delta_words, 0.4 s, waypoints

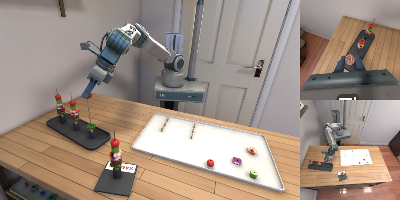R -228 254 596, -57 82 -3, -4 0 100, 31. Camera 471, 1 42 91, 100 -3 0

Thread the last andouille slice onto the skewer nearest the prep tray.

R left 2 down 30 tipaway 0 close 1
